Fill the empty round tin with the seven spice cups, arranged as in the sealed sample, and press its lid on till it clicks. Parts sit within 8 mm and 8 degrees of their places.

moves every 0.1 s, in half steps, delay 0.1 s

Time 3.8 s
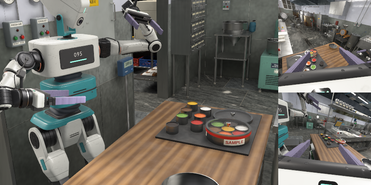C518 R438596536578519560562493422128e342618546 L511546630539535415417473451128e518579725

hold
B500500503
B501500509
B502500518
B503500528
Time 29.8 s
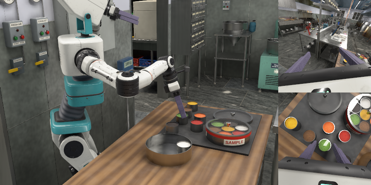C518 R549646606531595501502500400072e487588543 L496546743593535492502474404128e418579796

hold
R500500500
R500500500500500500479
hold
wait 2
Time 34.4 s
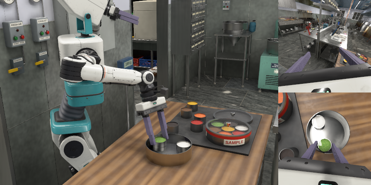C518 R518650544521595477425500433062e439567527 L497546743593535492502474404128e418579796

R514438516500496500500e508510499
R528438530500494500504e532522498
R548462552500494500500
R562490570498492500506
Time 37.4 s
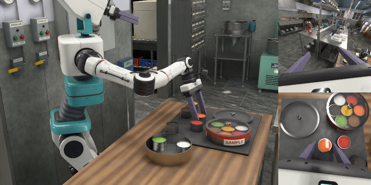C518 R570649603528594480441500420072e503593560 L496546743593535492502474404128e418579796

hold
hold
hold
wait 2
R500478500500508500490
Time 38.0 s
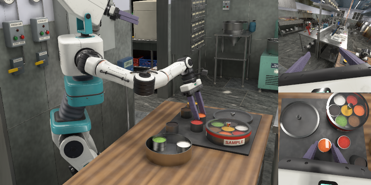C518 R570649603528594480441500420057e503593560 L496546743593535492502474404128e418579796

R497454496500518500500
R492440487500526500500
R484440474500532500500
R474452459500536500500
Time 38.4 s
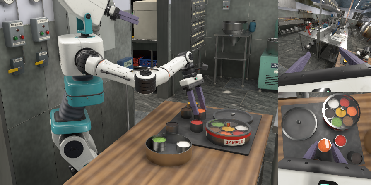C518 R569641602525594477431500427056e504590561 L497546743593535492502473404128e418579796

R466466444500536502500e487476476
R463478435500534502500e474474461
R458486429500534500500e465482454
R453494424498534500500
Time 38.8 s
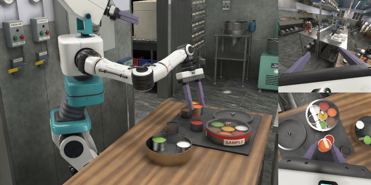C518 R562633591518594471414500448056e501585556 L497546743593535492502473404128e418579796

R451498420498536502500
R450500418500536502500
R448500416500536500500
R448498416500534500500
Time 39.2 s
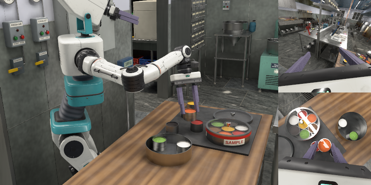C518 R552632573509594467404500473056e491584545 L497546743593535492502473404128e418579796

R448500418500534502500
R451500420498536502500
R451500420498536500500
R450498418500534500500
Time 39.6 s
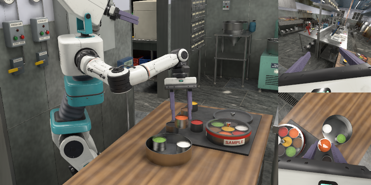C518 R540632555500594466400500500056e479581537 L496546743593535492502473404128e418579796

R451498420500534500500
R451502422500536500500
R454506428500534500500
R464514444498530502500
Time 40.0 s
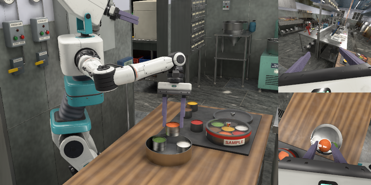C518 R529632537491594467404500527056e466578531 L496546743593535492502473404128e418579796

R476518461498524500500
R487512480500514500500
R495504495
hold
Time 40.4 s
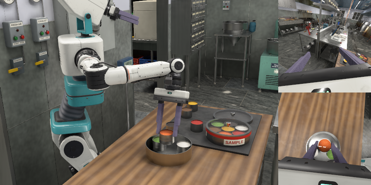C518 R523635528485594470410500544056e461576529 L497546743593535492502474404128e418579796

hold
hold
hold
R489502475500500500505
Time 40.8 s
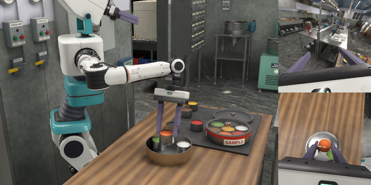C518 R523635528485594470410500544056e461576529 L496546743593535492502474404128e418579796

R479506450
R480508454
R486512474
R494520489
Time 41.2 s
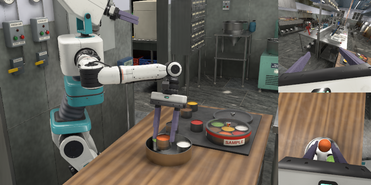C518 R519637520485594470410500544057e456574528 L496546743593535492502474404128e418579796

R497528496
R500542498
R500552498
R499544496
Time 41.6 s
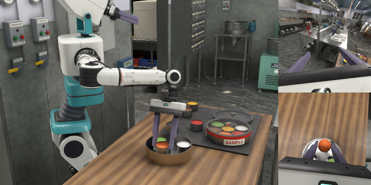C518 R519645519485594470410500544057e455574528 L496546743593535492502474404128e418579796

R497528496500500500510
R498514498500500500505
hold
hold
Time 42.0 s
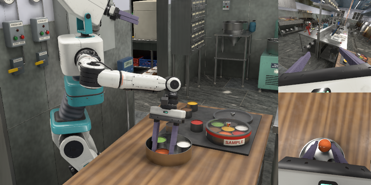C518 R518650518484594469410500544066e456574528 L496546743593535492502474404128e418579796

hold
hold
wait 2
R500478500
R502454502500498500500
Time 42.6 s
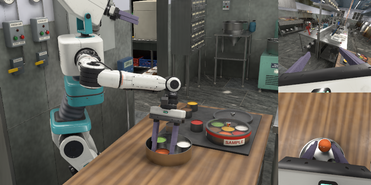C518 R518650518484594469410499544062e456574528 L496546743593535492502474404128e418579796

R504436514500488500500
R508430529500476500504
R514448557502470500500
R519474582502470500507
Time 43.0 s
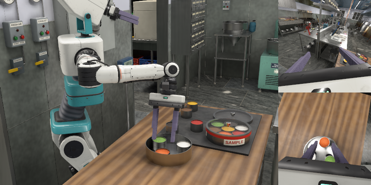C518 R520636523489594468406500533062e454573528 L496546743593535492502474404128e418579796

R525492595500472500500
R526498599500472502510
R524500600502472502500
R522502598504474501500
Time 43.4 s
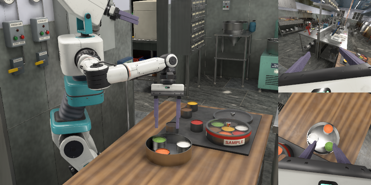C518 R525634544496594467401500511072e461576529 L496546743593535492502474404128e418579796

R524502598502474500500
R524502598502472500500
R524508598502472500500e563520530
R523518590502472500500e557514532
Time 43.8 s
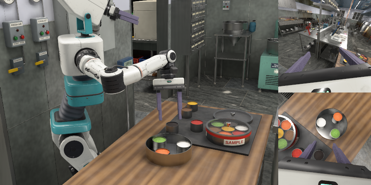C518 R531634566503595468401500489072e474581534 L496546743593535492502474404128e418579796

R517528564502474500500
R507534537502480502500
R502524516502490500500
hold
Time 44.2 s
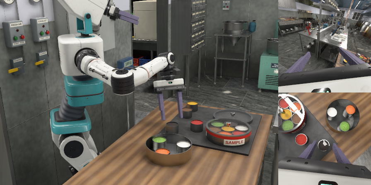C518 R534640578508595470404500473072e483584539 L496546743593535492502474404128e418579796

hold
hold
R502512500
R502526500
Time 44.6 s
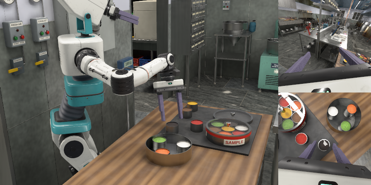C518 R534641578509595470404500472072e483584539 L496546743593535492502474404128e418579796

R502530498
R504526497
R502516500
hold
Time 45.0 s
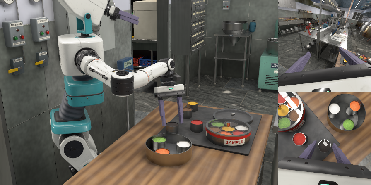C518 R534647578509595470404500473072e482585539 L496546743593535492502474404128e418579796

hold
R500500500500500500479
hold
hold
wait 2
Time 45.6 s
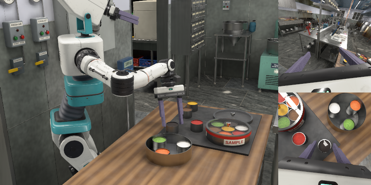C518 R534647578509595470404500473061e482585539 L496546743593535492502474404128e418579796

hold
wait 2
R500474498500508500490
R499448494500518500500
R497436478500526500500
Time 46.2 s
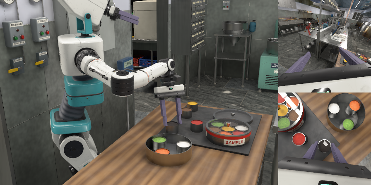C518 R534645578508595470403500475056e483585539 L497546743593535492502474404128e418579796

R496436456500534500500
R494450430500538500500
R494472410500538500500
R492490398500536500500
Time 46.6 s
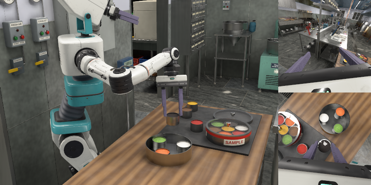C518 R533632569501595469400500499056e480582538 L496546743593535492502473404128e418579796

R494502398498536500500
R495514418498530500500
R497520446498524500500
R498514472
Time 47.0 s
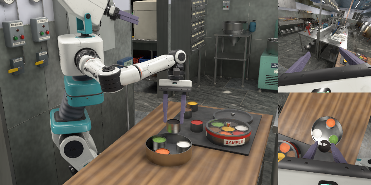C518 R532632548492595471403500525056e472580533 L496546743593535492502474404128e418579796

hold
R500500500500500500500
hold
hold
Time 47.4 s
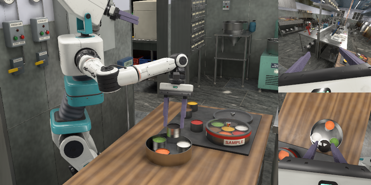C518 R531634544490595470405500531056e470579532 L496546743593535492502474404128e418579796

R500518502500500500504
R500536502
R500544502
R500544502
